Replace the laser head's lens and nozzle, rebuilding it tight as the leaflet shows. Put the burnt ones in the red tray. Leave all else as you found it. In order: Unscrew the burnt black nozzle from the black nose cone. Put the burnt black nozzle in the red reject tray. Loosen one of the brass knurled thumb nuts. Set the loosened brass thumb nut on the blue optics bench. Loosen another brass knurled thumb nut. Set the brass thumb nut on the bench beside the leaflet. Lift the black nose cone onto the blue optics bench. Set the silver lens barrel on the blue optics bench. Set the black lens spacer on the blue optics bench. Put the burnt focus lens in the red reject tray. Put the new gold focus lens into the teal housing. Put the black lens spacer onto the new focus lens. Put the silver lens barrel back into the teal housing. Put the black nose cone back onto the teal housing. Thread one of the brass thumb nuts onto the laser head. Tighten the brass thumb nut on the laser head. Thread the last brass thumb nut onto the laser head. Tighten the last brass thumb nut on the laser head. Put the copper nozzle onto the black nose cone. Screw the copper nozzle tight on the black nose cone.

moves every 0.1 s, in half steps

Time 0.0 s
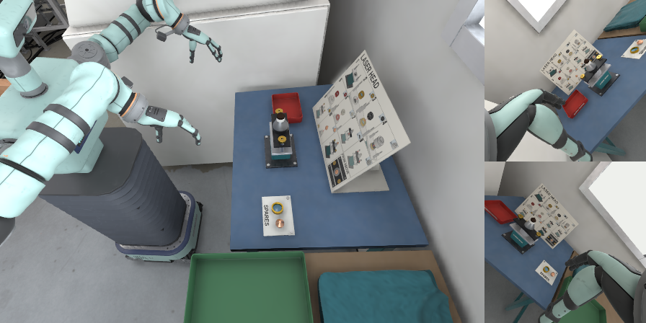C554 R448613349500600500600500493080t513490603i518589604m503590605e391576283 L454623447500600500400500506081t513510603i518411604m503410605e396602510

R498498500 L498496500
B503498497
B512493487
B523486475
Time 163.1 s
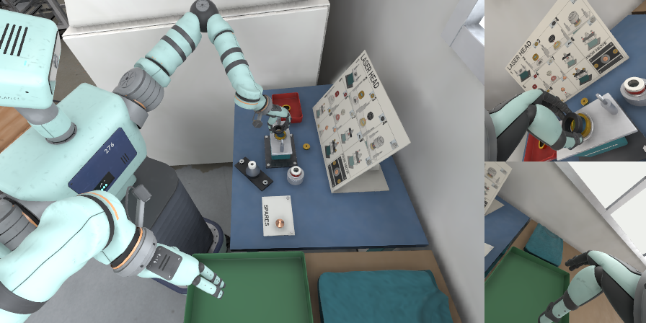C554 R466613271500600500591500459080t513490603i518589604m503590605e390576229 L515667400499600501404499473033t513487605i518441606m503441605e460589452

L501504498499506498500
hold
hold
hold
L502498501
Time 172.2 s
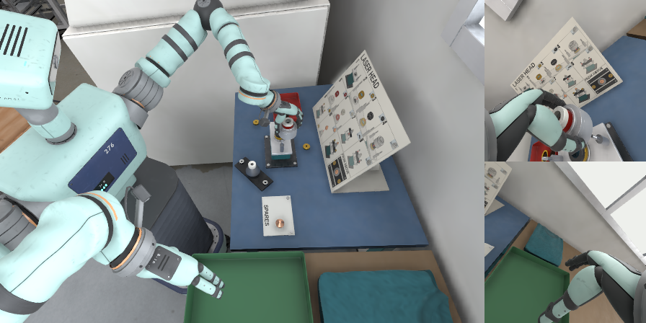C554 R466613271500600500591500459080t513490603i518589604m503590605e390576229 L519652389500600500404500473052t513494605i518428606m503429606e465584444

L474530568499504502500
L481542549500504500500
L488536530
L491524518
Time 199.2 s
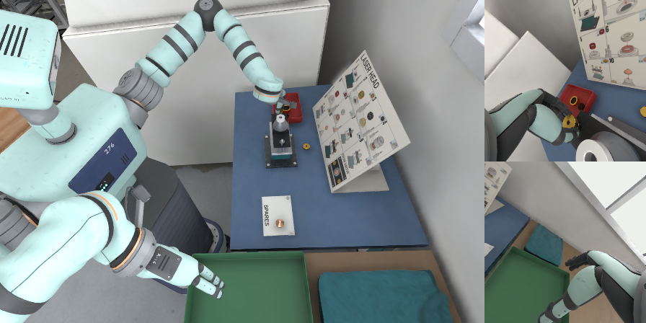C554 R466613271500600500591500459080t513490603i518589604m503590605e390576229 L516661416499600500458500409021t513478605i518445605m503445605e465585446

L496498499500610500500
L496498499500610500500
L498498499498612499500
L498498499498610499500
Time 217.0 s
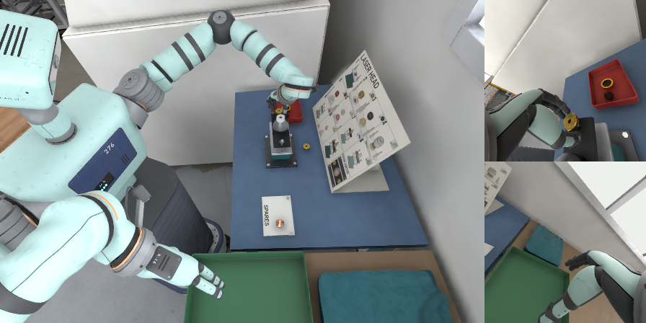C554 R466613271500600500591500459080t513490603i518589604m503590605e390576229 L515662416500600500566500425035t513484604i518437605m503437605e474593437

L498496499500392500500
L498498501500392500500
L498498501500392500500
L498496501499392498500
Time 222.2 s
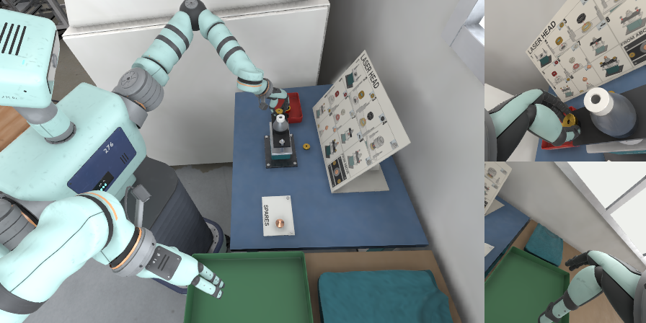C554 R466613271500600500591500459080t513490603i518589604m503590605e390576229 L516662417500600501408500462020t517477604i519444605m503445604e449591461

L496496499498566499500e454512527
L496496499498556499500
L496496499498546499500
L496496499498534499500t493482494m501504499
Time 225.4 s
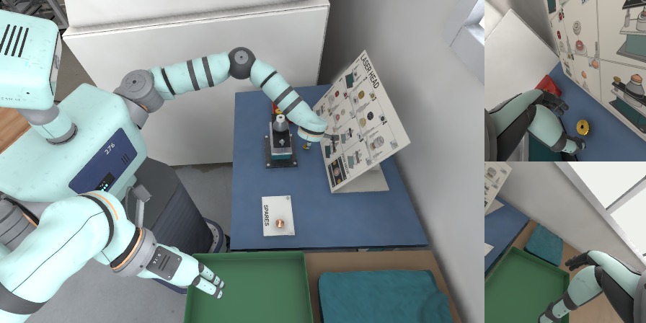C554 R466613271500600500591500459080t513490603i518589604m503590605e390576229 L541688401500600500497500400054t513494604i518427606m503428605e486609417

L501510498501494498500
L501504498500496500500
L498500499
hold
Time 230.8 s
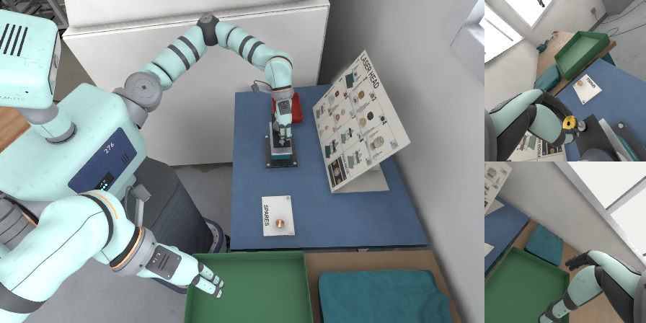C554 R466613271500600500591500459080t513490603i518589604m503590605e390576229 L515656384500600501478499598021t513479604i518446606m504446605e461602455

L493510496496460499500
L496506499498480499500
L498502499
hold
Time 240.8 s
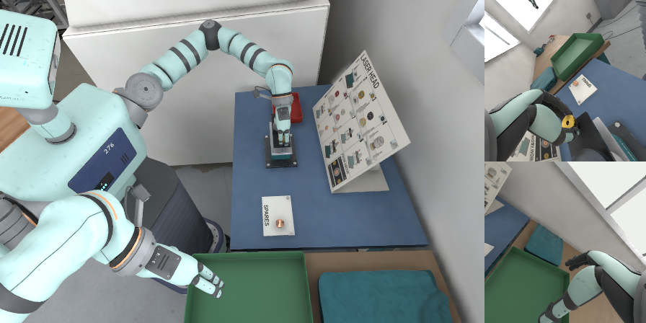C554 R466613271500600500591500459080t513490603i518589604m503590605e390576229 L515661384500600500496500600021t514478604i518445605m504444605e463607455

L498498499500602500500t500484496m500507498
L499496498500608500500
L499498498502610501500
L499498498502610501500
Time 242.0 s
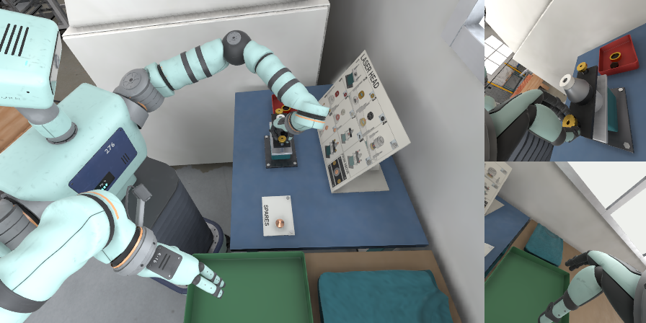C554 R466613271500600500591500459080t513490603i518589604m503590605e390576229 L516662384500600500566500425021t515478604i518445606m504445605e484596417

L495496497500610500500
L495496497500610500500
L495496497500612500500
L494496498501610498500
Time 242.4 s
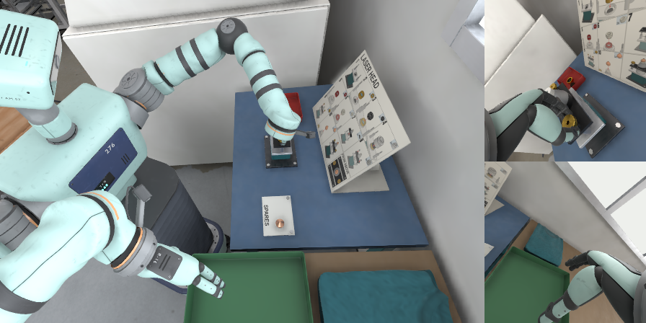C554 R466613271500600500591500459080t513490603i518589604m503590605e390576229 L516662383500600500488500401021t514477604i518445606m504444605e481589420

L492496498501610498500
L492496498500610500500
L494498500500610500500
L494498500500612500500
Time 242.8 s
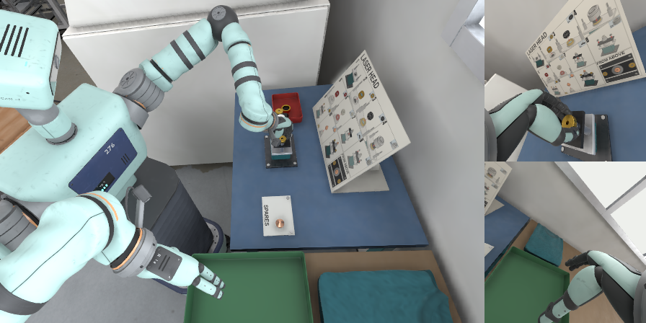C554 R466613271500600500591500459080t513490603i518589604m503590605e390576229 L516662383500600501419501442021t513477604i518445606m504443606e474587434

L494498500499610502500
L493498502498610501500
L495496503498602499500
L495496503498564499500
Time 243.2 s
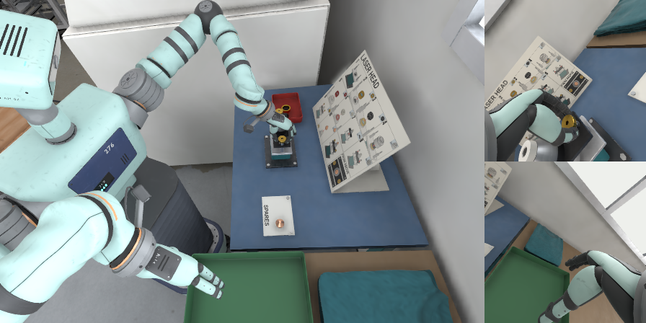C554 R466613271500600500591500459080t513490603i518589604m503590605e390576229 L515662383500600502402500519021t512477604i518445606m504443606e462589450

L498496501496524499500
hold
hold
L498496501500498500500t499489497i499509497m500506498
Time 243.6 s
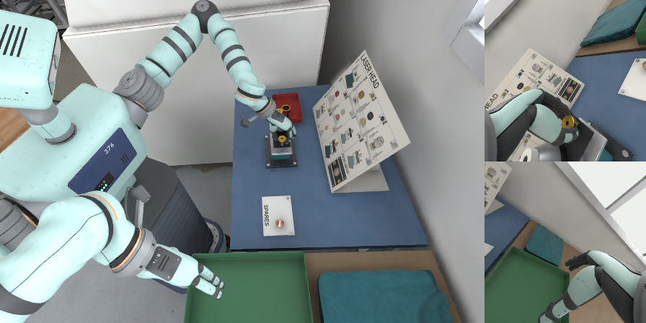C554 R466613271500600500591500459080t513490603i518589604m503590605e390576229 L515662383500600500404500530021t512477604i518445606m504443606e461590452

L497496503500496500500t500496499i500503499m500502499
L497496503500494500500t500501500i500499500m500499500
L498496501500486500500t500501500i500499500
L498498501498460499500t500502500i500498500m500498500
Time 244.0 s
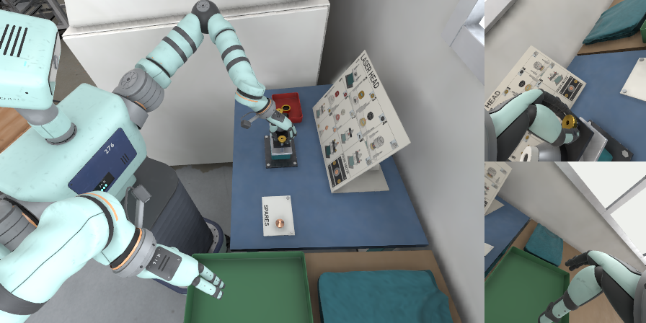C554 R466613271500600500591500459080t513490603i518589604m503590605e390576229 L515662383500600501403500524024t513479604i518443606m504442606e461590451

L498498501498430499500t500502500i500498500m500498500
L496496499500408500500t500505500i500494500m500495500e551486439
L497496497500396500500i499494499
L499496498502392499500
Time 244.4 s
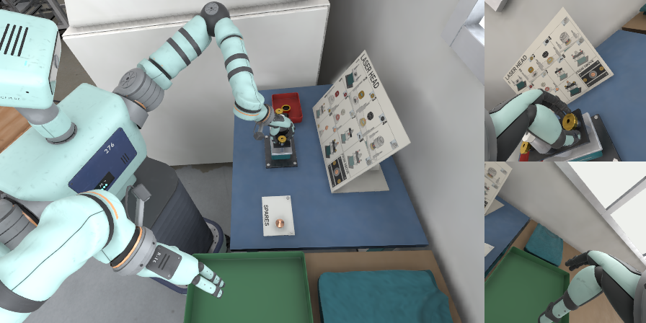C554 R466613271500600500591500459080t513490603i518589604m503590605e390576229 L515662384500600499404500470031t513482604i518439606m504438606e471588440

L499496498502390499500i500499499
L496496499502390501500i500501500
L496498499500390500500
L496498499501390498500
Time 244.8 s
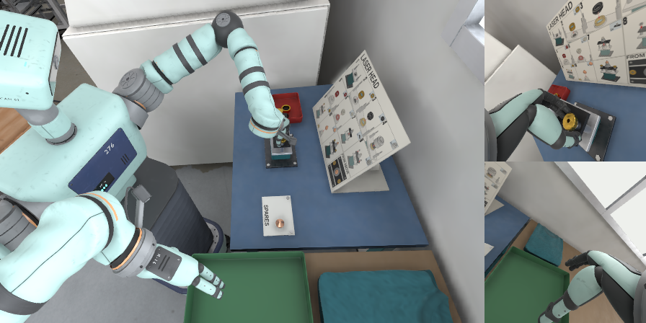C554 R466613271500600500591500459080t513490603i518589604m503590605e390576229 L515662383500600499467499406035t512484604i518437605m504437606e480589424

L498496501502390501500
L498496499502392501500
L498498499500392500500
L498498501500392500500
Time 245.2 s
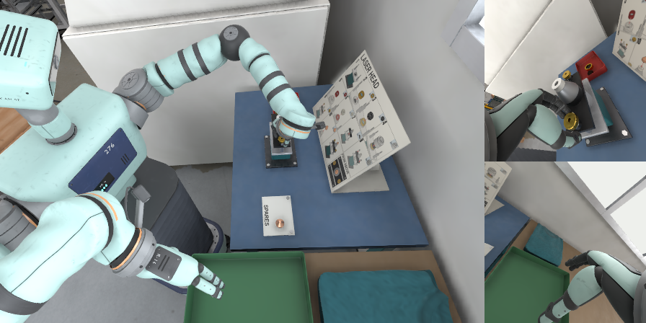C554 R466613271500600500591500459080t513490603i518589604m503590605e390576229 L515662383500600500549500413035t512484604i518437605m504437606e484594416

L498498501500392500500
L498498501501392498500
L498498501501392498500
L497498503498392499500
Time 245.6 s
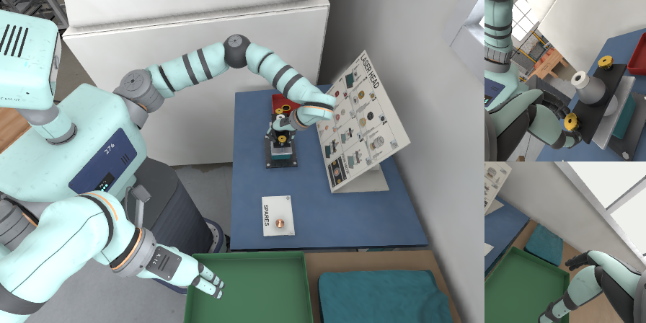C554 R466613271500600500591500459080t513490603i518589604m503590605e390576229 L515662383500600501597500477035t512484604i518437605m504437606e484603421

L497498503498392499500
L498498501499392498500
L498498501499392498500
L498496501499392498500
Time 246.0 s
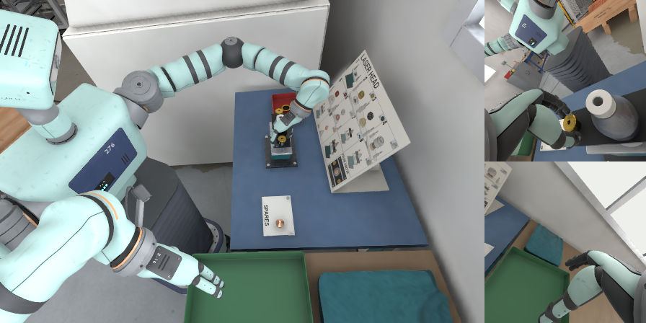C554 R466613271500600500591500459080t513490603i518589604m503590605e390576229 L515662383500600501583499556035t512484604i518437605m504437606e478612436

L496496499499392498500
L496496499499390498500
L498496499497390497500
L496496499497392497500
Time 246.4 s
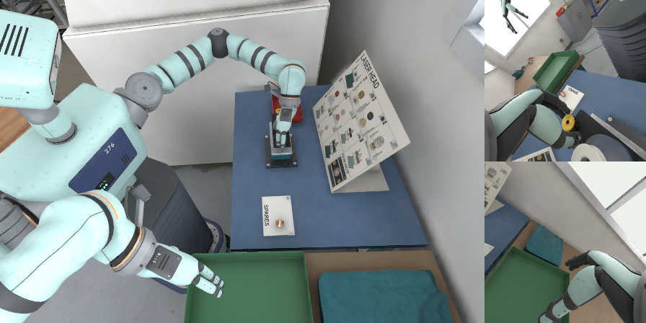C554 R466613271500600500591500459080t513490603i518589604m503590605e390576229 L515662384499600502513498599035t512484604i518437605m504437606e466610452

L497494497497400497500
L495494495497438497500
hold
hold
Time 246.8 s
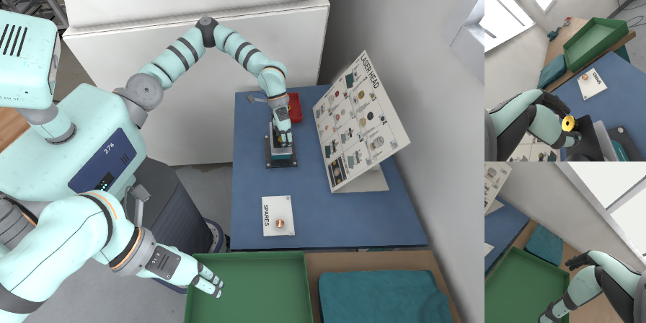C554 R466613271500600500591500459080t513490603i518589604m503590605e390576229 L515662383499600500465500594035t512484604i518437605m504437606e459605457

hold
L498496501t500497500i500502500m500504499
Lt500495500i500504500m500506499
Li500504500
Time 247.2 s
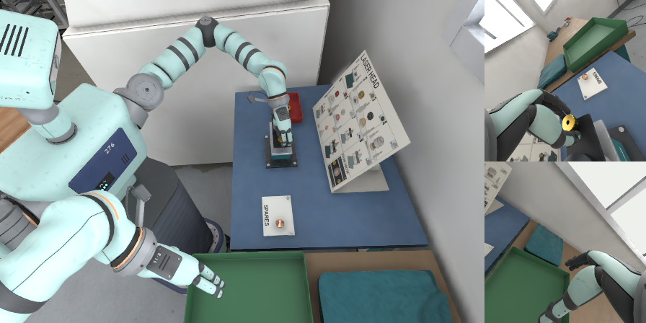C554 R466613271500600500591500459080t513490603i518589604m503590605e390576229 L515662383500600500466500594030t513482604i518439605m504440605e459604457

L496496499501502498500t500496500i500504500m500505500
Lt500496500i500504500m500504500
L498496499500504500500t500501500i500504500m500502500
L498496499500508500500i500505500m500499500
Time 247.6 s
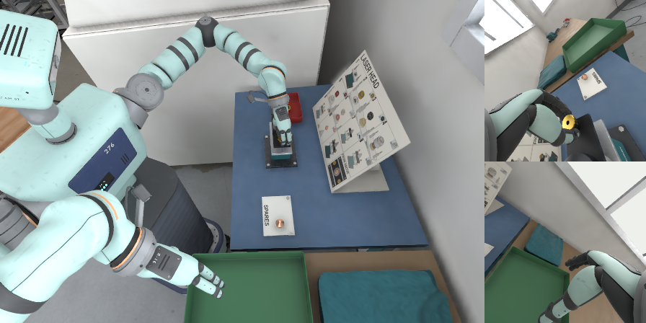C554 R466613271500600500591500459080t513490603i518589604m503590605e390576229 L515662383500600500468500595024t513480605i518443605m504443605e459604457

L498498499500516500500t500496499i500502499m500501499
L498498501502538501500t501489498i500505498m500504499
L498496501502564501500t501487497i500506498
L498498499500586500500i499508498m500504499
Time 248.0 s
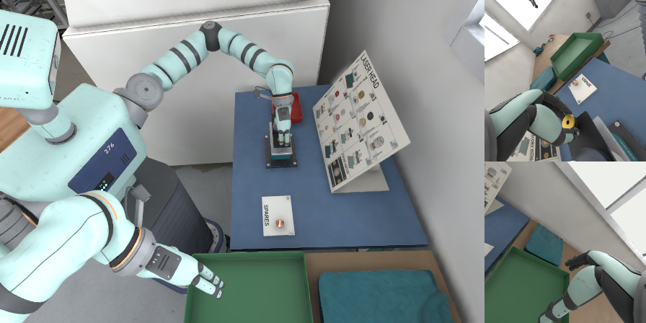C554 R466613271500600500591500459080t513490603i518589604m503590605e390576229 L515662384500600501496499600022t513478604i518444605m504444605e463608455

L498498499500602500500t500488497i499509498m500505498
L498498499500608500500t500486496i499510497m500506498
L499496498502610501500i500511497
L497496497502610499500
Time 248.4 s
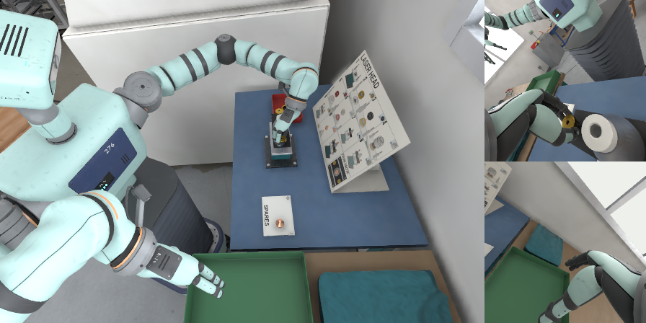C554 R466613271500600500591500459080t513490603i518589604m503590605e390576229 L515662384500600500569500572021t514478604i517444605m503444605e475613441

L497496497502610499500i500510497
L497496497502610501500
L499496498504610499500
L497496497502610499500t498484496m500504499
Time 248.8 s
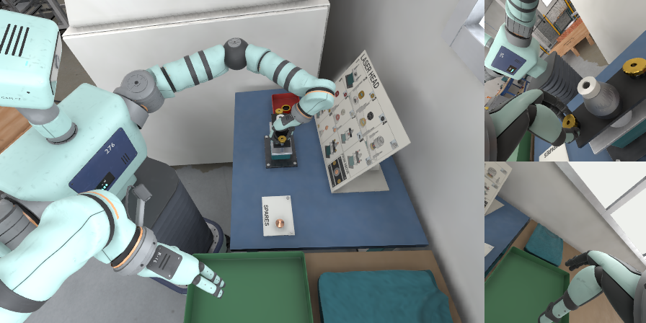C554 R466613271500600500591500459080t513490603i518589604m503590605e390576229 L515662384500600499600500498021t514478604i518445605m503445605e483607425

L497496497502610499500
L497496497502610499500
L497496497502612499500
L496496499502612499500
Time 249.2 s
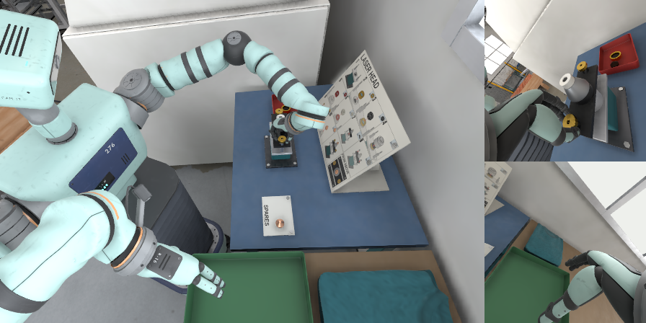C554 R466613271500600500591500459080t513490603i518589604m503590605e390576229 L515662384500600499566500425021t514478604i518444605m503445605e484596417

L496496499502610499500
L496496499502610499500
L496496499501612498500
L496496499500612500500t498486496m501505498
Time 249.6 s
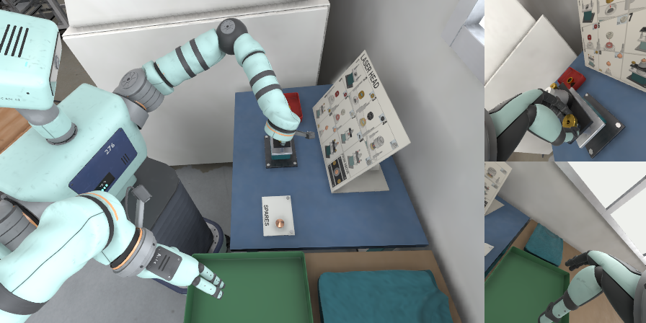C554 R466613271500600500591500459080t513490603i518589604m503590605e390576229 L516662383500600500488500401021t514477604i518444605m503444605e481589420

L496496499500610500500
L496498499500610500500
L496498499500610500500
L496496501498610499500
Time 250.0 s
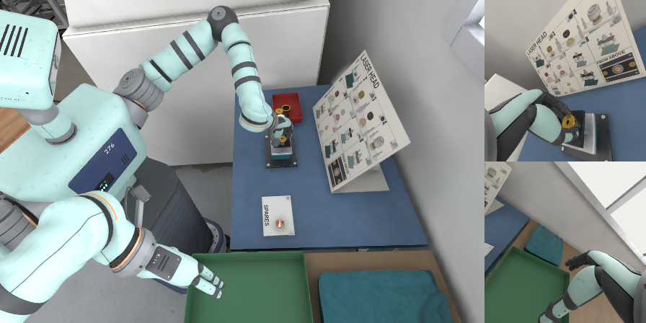C554 R466613271500600500591500459080t513490603i518589604m503590605e390576229 L515662383500600501419500442021t512477604i518444605m504444605e474587434

L496496501498612499500
L496498501498612499500
L496498501498602499500
L496496501498564499500
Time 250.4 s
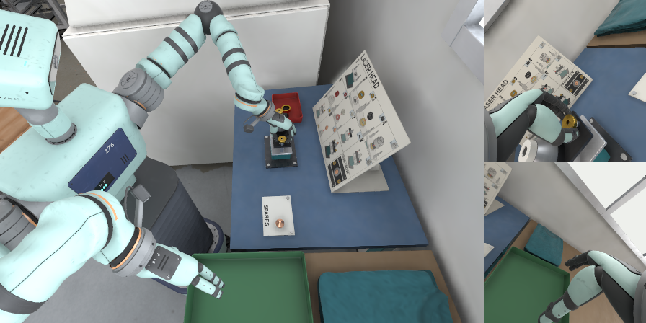C554 R466613271500600500591500459080t513490603i518589604m503590605e390576229 L515662383500600502402500519021t512478604i518444605m504444605e462590450

hold
L498496499498504499500
hold
Lt500491498i499506499m500504499
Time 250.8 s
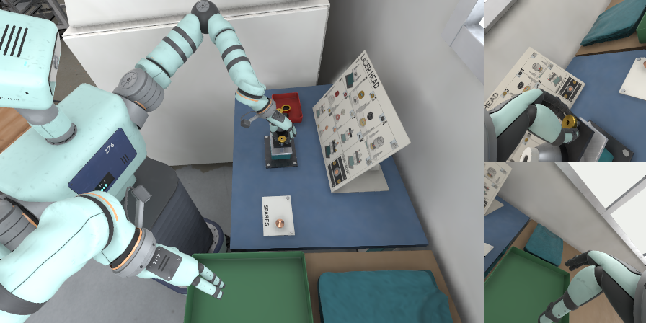C554 R466613271500600500591500459080t513490603i518589604m503590605e390576229 L515662383500600501404500529021t512478604i518444605m504444605e461590452

Lt500497499i500502499m500501499
L496496501500498500500t500501500i500499500m500499500
L496496501500494500500t500501500i500499500m500499500
L498496499500488500500t500502500i500499500m500498500
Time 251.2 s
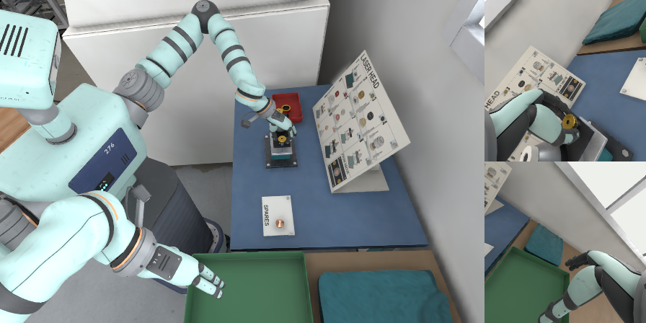C554 R466613271500600500591500459080t513490603i518589604m503590605e390576229 L515662383500600501403500526025t512479604i518442605m504442605e461590452

L498498499500462500500t500502500i500498500m500498500
L496498499500430500500t500505500i500495500m500495500
L496496499500408500500i499494500
L499496498501396498500i499496500e558486420
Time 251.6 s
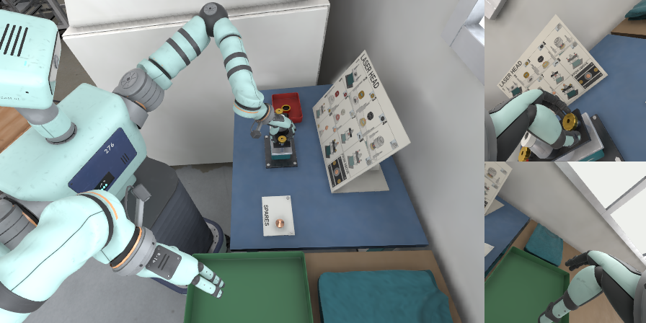C554 R466613271500600500591500459080t513490603i518589604m503590605e390576229 L515662384499600500404499471034t512484604i518437605m504438605e468589444

L499496498501390498500i500499500
L497496497502390499500t501500500
L496496499502390499500i500501500
L496496499502390501500
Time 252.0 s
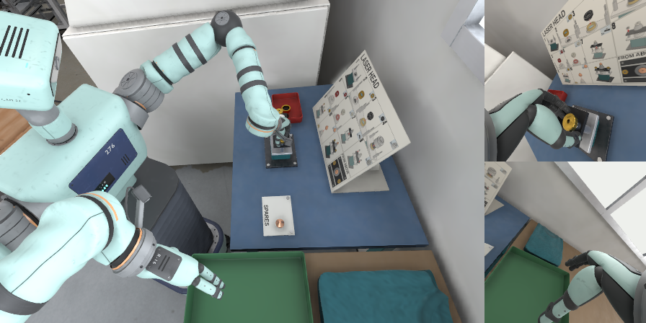C554 R466613271500600500591500459080t513490603i518589604m503590605e390576229 L515662383500600500458500409035t513484604i518437605m504437605e478588427

L496496499500390500500
L498498499500390500500
L498498499502392501500
L498498501502392501500
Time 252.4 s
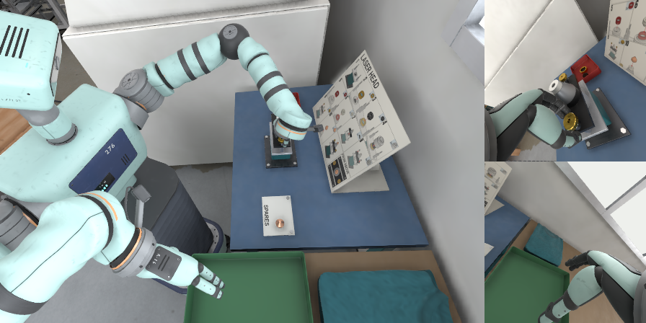C554 R466613271500600500591500459080t513490603i518589604m503590605e390576229 L515662383500600500539500408035t513484604i518437605m504437605e483592417

L498496501501392498500
L498496501501392498500
L498498501498394499500
L498498501498394499500e497554536
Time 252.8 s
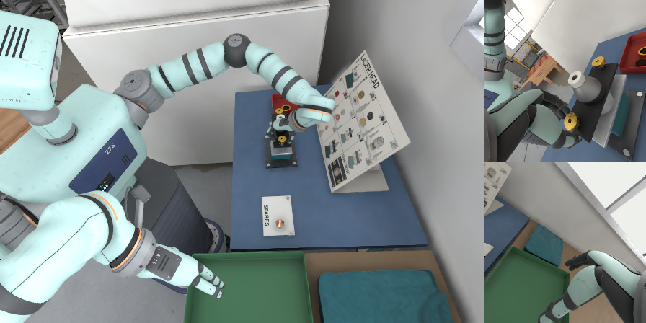C554 R466613271500600500591500459080t513490603i518589604m503590605e390576229 L515662383500600500594500467035t513484604i518437605m504437605e484600419

L498498501500392500500
L497500503500390500500
L495500503499392498500
L498498501499392498500
